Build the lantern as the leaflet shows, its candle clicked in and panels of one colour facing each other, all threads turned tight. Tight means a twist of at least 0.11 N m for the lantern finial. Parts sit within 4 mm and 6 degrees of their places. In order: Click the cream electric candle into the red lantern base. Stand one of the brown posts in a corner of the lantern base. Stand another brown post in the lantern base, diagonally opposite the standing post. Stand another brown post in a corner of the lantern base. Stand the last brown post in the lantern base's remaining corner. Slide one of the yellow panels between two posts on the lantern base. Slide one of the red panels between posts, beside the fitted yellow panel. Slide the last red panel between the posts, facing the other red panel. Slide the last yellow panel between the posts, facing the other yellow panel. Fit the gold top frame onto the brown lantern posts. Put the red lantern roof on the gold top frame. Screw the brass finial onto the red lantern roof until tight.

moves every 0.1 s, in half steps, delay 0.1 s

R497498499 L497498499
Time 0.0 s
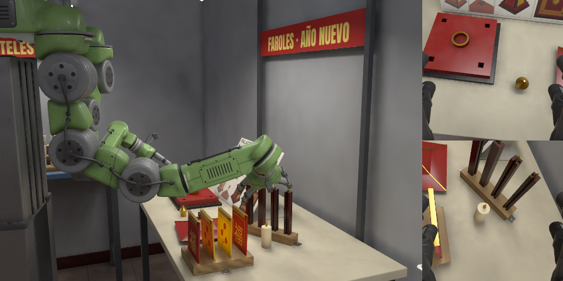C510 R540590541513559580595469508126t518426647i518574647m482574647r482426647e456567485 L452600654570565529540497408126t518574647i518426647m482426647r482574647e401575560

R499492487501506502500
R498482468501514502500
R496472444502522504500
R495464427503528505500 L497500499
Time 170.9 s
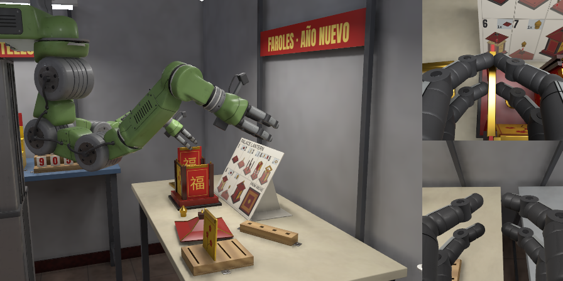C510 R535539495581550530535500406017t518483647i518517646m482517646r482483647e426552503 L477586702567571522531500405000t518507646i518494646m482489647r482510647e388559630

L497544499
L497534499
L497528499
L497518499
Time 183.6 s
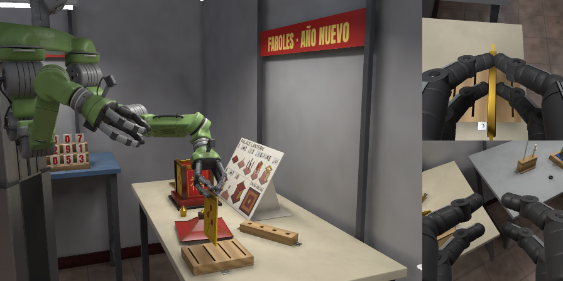C510 R457539485585550486484500401017t518483647i518517646m482517646r482483647e367552546 L500590543519570431406494467000t518508645i518494645m482490647r482510647e423543627

L495462599t500496498i500505498m500512495r500488495
L495466604500502500500t500487494i500517491m500523488r500476488
L493470605t500481489i500527483m500533480r500466479
L493472605502502499500t500485492i500521487m500529483r500470483
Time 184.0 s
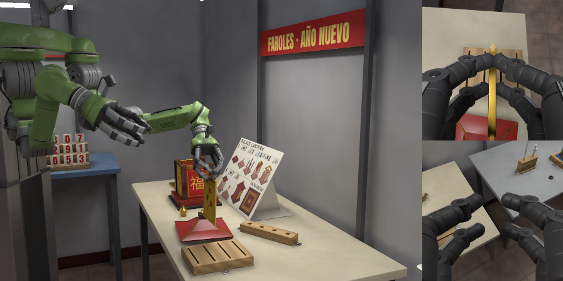C510 R457539485585550486484500401017t518483647i518517646m482517646r482483647e367552546 L499583563520570432406495467000t518506644i518495644m482490647r482510647e418546639

L495472604t500493496i500512493m500520490r500479489
L496470605t500500499i500502499m500510496r500489495
L494470606t500503501i500497501m500506498r500494497
L494470606500502500500t500503501i500497501
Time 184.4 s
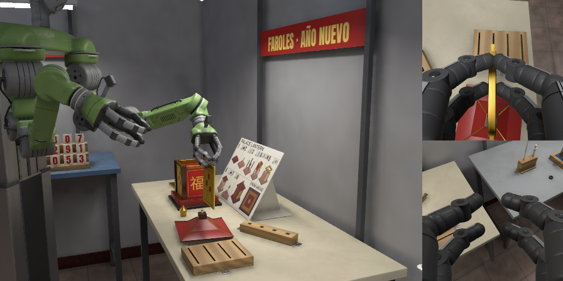C510 R457539485585550486484500401017t518483647i518517646m482517646r482483647e367552546 L498577585520571432405496468000t518507644i518494644m482490647r482510647e413547649

L495472604r500493497
L496472605t500492497i500511495m500518492r500482492
L496472605502500499500t500484492i500522487m500528484r500471484
L493472605t500481490i500526484m500533480r500466480e497490537
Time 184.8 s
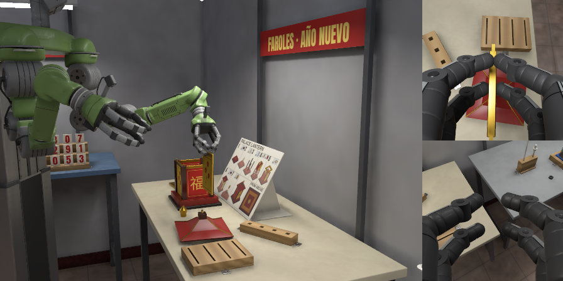C510 R457539485585550486484500401017t518483647i518517646m482517646r482483647e367552546 L497571607520570432405496468000t518507644i518495644m482490647r482510647e411546658

L493472605502502499500t500489494i500516491m500525487r500475487e503490536
L496470605t500496498i500506497m500515493r500484493e510488535
L496472605t500503501i500497502m500506498r500494498e511490539
L494474606t500503501e513488538
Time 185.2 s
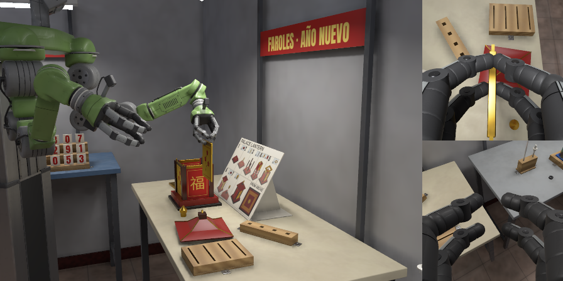C510 R457539485585550486484500401017t518483647i518517646m482517646r482483647e367552546 L497565629520571432405497469000t518506644i518495644m482490647r482510647e410544666

L494474606i500497501
L496472605502502499500t500497499i500504498m500512495r500488495
L495472604t500488494i500517491m500523488r500476488
L493470605t500480489i500527483m500533479r500466479
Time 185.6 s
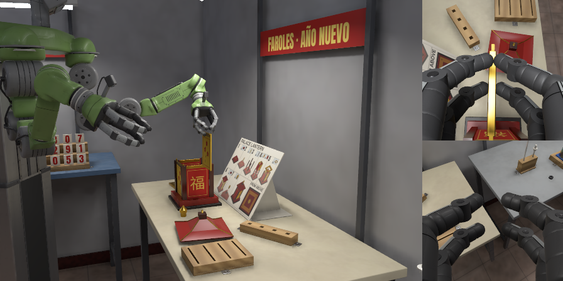C510 R457539485585550486484500401017t518483647i518517646m482517646r482483647e367552546 L496559652520571433405498469000t518507644i518494644m482490647r482510647e412540674

L493472603502500499500t500485492i500521488m500530483r500470483
L494474600t500492496i500511494m500520490r500480489
L495478597t500500499i500502500m500510496r500490496
L496486590t500503501i500497502m500506498r500494498e518476543
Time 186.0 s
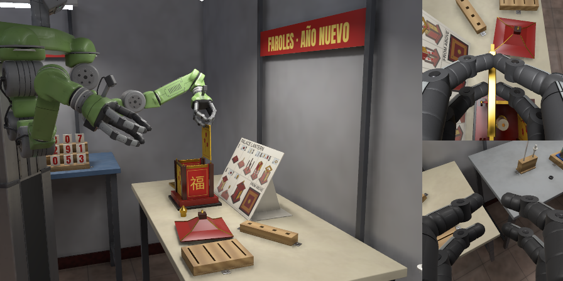C510 R457539485585550486484500401017t518483647i518517646m482517646r482483647e367552546 L495554673521571433405499469000t518506644i518495644m482490647r482509647e414532683

L494496578502500499500e517494541
L496510557r500493497
L496520535t500492496i500510494m500518491r500482491
L497520517t500484492i500522487m500529484r500471483
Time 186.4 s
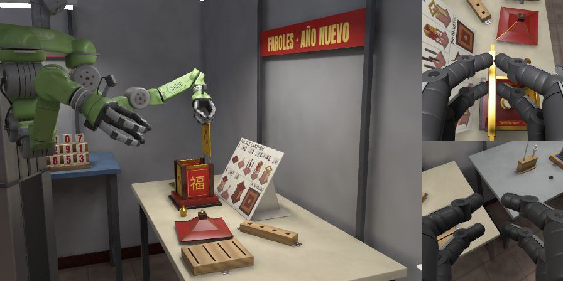C510 R457539486585550486484500401017t518483647i518517646m482517646r482483647e367552545 L494555688521571433405499470000t518509645i518493645m482489647r482510647e417529692

L496510506t500481490i500526484m500533480r500467480
Lt500489495i500516491m500525487r500475487
Lt500497498i500507497m500515493r500484493
Lt500503501i500497502m500506498r500494498
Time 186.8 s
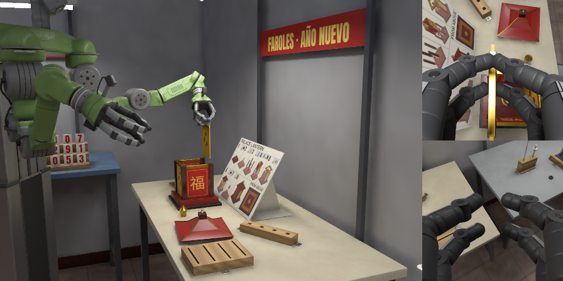C510 R457539485585550486484500401017t518483647i518517646m482517646r482483647e367552545 L494557690521572433405499469000t518506644i518495644m482490647r482509647e417530693

Lt500503501
Li500497501
L498498496t500497499i500505498m500512495r500488495
L497498495t500488494i500517491m500524488r500476488
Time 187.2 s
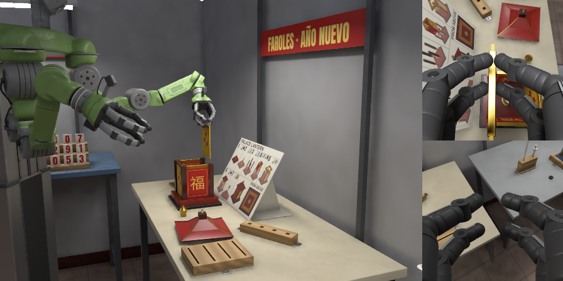C510 R457539485585550486484500401017t518483647i518517646m482517646r482483647e367552545 L494557690521572433405499469000t518509645i518492645m482489647r482510647e417530693

Lt500480489i500527483m500533480r500467479
Lt500485492i500521487m500530483r500470483
Lt500492497i500512494m500520490r500480490
Lt500500499i500502500m500510496r500490496
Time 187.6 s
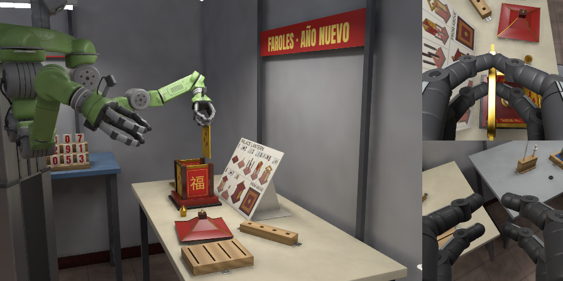C510 R457539485585550486484500401017t518483647i518517646m482517646r482483647e367552545 L494557689521572433405499469000t518506644i518495644m482490647r482509647e417530693

L497502499t500503501i500497502m500506498r500494498
L497506499i500497501
L497512499r500493497
L497514499t500492496i500511494m500518491r500482491
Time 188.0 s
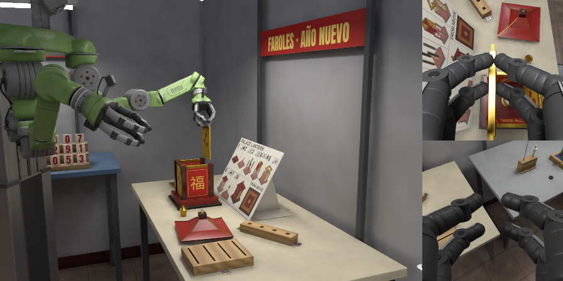C510 R457539485585550486484500401017t518483647i518517646m482517646r482483647e367552545 L494558689521572433405499469000t518509645i518493645m482489647r482510648e417531693

L496512500t500484492i500523487m500529484r500471484
L496510502t500481490i500526484m500533480r500467480
L498508501t500489495i500516491m500525487r500475487
L497508499t500496498i500506497m500515493r500484493
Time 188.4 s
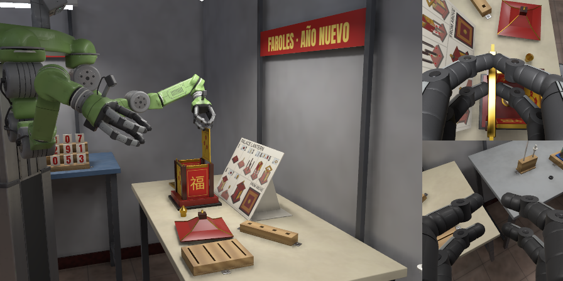C510 R457539485585550486484500401017t518483647i518517646m482517646r482483647e367552545 L494561689521572433405499469000t518505644i518495644m482490647r482509647e417533692

L497508499t500503501i500497502m500506498r500494498
L497510499t500503501
L497512499i500498501
L497512499t500497499i500505498m500512495r500488495
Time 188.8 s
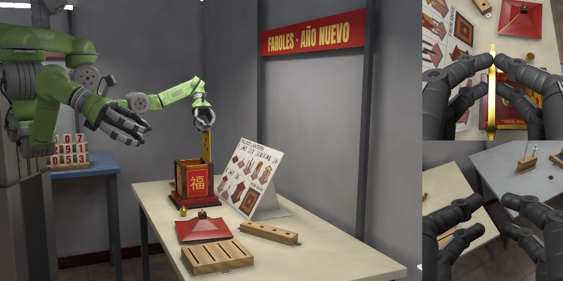C510 R457539485585550486484500401017t518483647i518517646m482517646r482483647e367552545 L494563689521572433405499469000t518508645i518493645m482489647r482510647e417534692

L497506499t500488494i500517490m500524488r500476487
Lt500480489i500527483m500533480r500467479
Lt500485492i500521487m500530483r500470483
Lt500492496i500512494m500520490r500480490
Re497492504 L497502499t500500499i500502500m500510496r500490496
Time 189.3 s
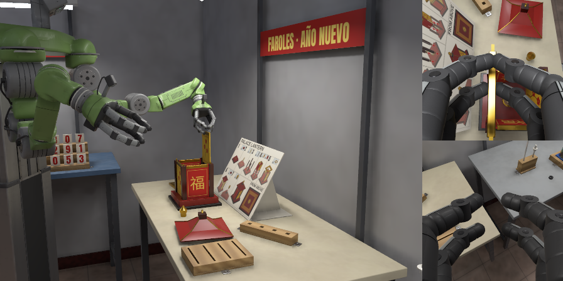C510 R457539485585550486484500401017t518483647i518517646m482517646r482483647e367552545 L494565689521572433405499469000t518505644i518495644m482490647r482509647e416536692

L497516499t500503501i500497502m500506498r500494498
L496532500i500497501
L496550500
L497558499t500492496i500511494m500518491r500482491
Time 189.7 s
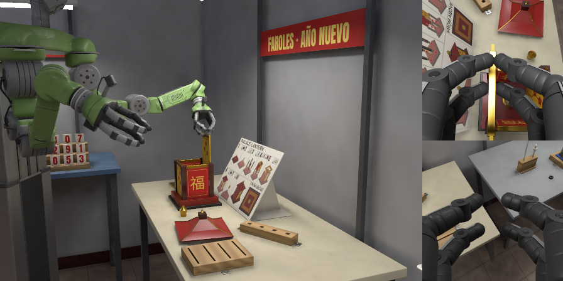C510 R457539485585550486484500401017t518483647i518517646m482517646r482483647e367551546 L494569689521572433405499470000t518509645i518493645m482489647r482510647e416538692

L499564498502500499500t500484492i500522487m500529484r500471484
L499566498t500481490i500526484m500533480r500467480
L497566499t500489494i500516491m500525487r500475486
L497560499t500497498i500507497m500515493r500484493
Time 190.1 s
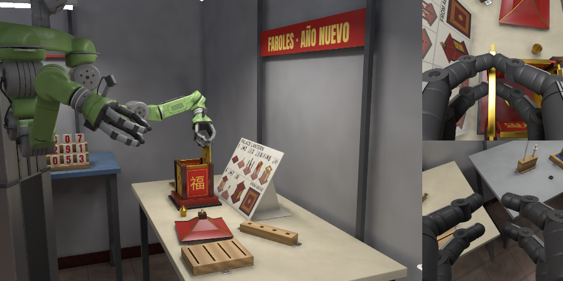C510 R457539485585550486484500401017t518483647i518517646m482517646r482483647e367551546 L494582689520572434405499470000t518505643i518495644m482490647r482509647e415545691

L497552499t500504501i500497502m500506498r500494498
L497544499
L497534499502500499500i500497501
L497526499t500496499i500504498m500512495r500488495
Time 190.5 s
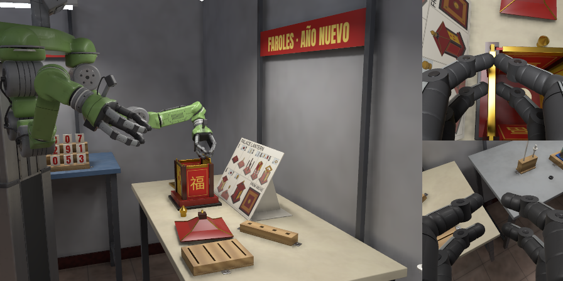C510 R457539485585550486484500401017t518483647i518517646m482517646r482483647e367551546 L494594689520572434405499470000t518509644i518493645m482489647r482510647e415551691

L497518499t500487495i500517491m500524488r500476488
L497512499t500480489i500527483m500533479r500467479
L497504499t500485492i500522487m500530483r500470482
Lt500493496i500512494m500520490r500480490
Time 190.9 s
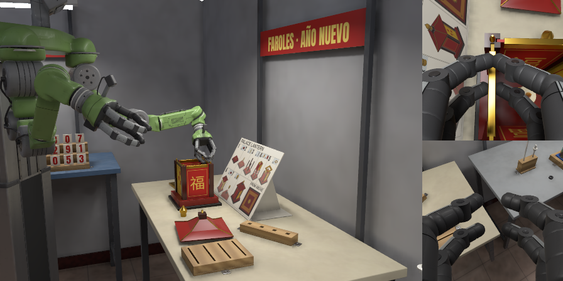C510 R457539485585550486484500401017t518483647i518517646m482517646r482483647e367551546 L494599689521572434405500470000t518505644i518495644m482490647r482509647e415553691

Lt500501500i500502499m500510496r500490496
Lt500503501i500497501m500506498r500494498
Lt500503501
Lt500504501i500495501m500503498r500497498
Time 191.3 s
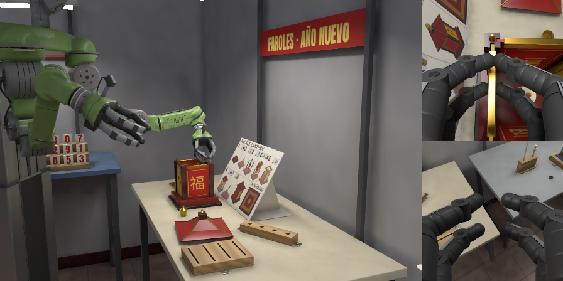C510 R457539485585550486484500401017t518483647i518517646m482517646r482483647e367551546 L494599689521572434405500470000t518508644i518494644m482490647r482510647e415553691

Lt500508501i500491502m500498499r500502499
Lt500510501i500489502m500494499r500506499
Lm500494500r500507500
Lt500503501
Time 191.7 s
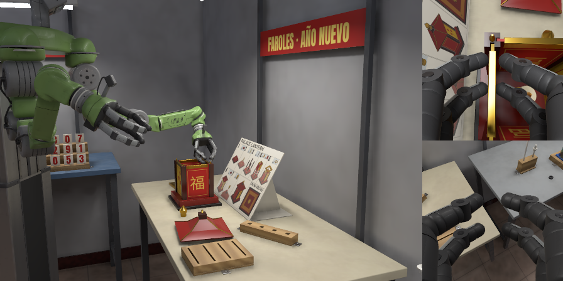C510 R457539485585550486484500401017t518483647i518517646m482517646r482483647e367551546 L494599689521572434405500470014t518515646i518486646m482487646r482512646e415553691

Li500499500r500503500
hold
Lt500499500
Li500501500
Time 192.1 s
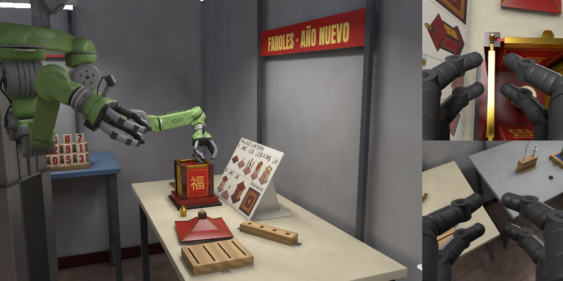C510 R457539485585550486483500401017t518483647i518517646m482517646r482483647e367551546 L494599689521572434405500470021t518518647i518482647m482483646r482517646e415553691

hold
L498494501t500499500i500501500
L496474506i500501500
L492452515502498499500
L485444529503494501500
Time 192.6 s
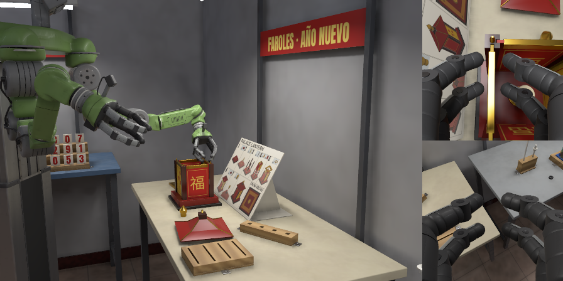C510 R457539485585550486484500401017t518483647i518517646m482517646r482483647e367551546 L494596690521572434405500470018t518517646i518483647m482483646r482517646e415552691

L477448541505488502500t500503500i500497500m500497500r500503500
L476466549508478503500t500509500i500491500m500491500r500509500
L474488549511470506500t500514500i500486500m500486500r500514500
L474502548512466508500t500517500i500483500m500483500r500517500
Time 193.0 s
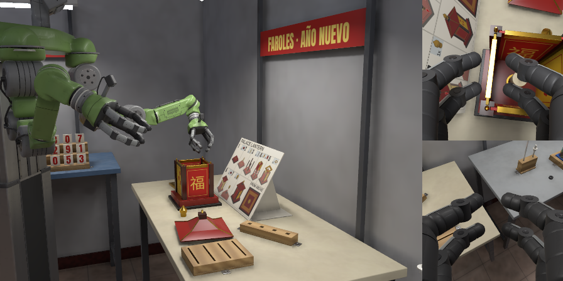C510 R457539485585550486484500401017t518483647i518517646m482517646r482483647e367551546 L490587699527576441409500458028t518523646i518478647m482478646r482522646e411549692

L475506547512466508500t500518500i500481500m500482500r500518500
L475510547513466509500t500518500i500481500m500481500r500519500
L476512549513466509500t500518500i500481500m500481500r500519500
L477512546513466509500t500518500i500481500m500481500r500519500
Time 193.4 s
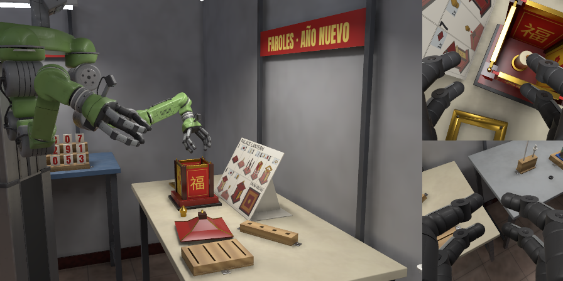C510 R457539485585550486483500401017t518483647i518517646m482517646r482483647e367551546 L485589710535583457423500436073t518545647i518456647m482457647r482544647e404552691

L475514547511466510500t500517500i500481500m500481500r500519500
L475514547510466511500t500517500i500481500m500481500r500519500
L477516546510466513500t500513500i500484499m500484499r500516499
L479518545509466514500t500509499
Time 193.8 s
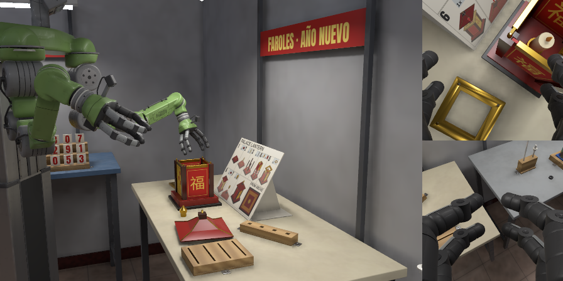C510 R457539485585550486484500401017t518483647i518517646m482517646r482483647e367551546 L481593721538589473441500419119t518567647i518432647m482432647r482568647e400554689

L479522545509466514500t500505500m500496500r500504500
L478524543509466514500t500502500
L479526541507466515500
L481530540505466515500
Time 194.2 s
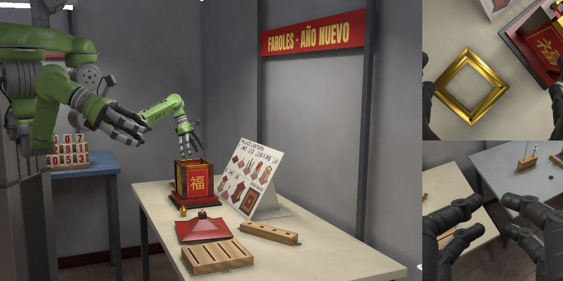C510 R457539485585550486484500401017t518483647i518517646m482517646r482483647e367551546 L476598730533593487464500407126t518574647i518426646m482426647r482575646e398555689

L482534537505466515500
L483538534504466514500
L486540531504466514500
L487544528502466514500
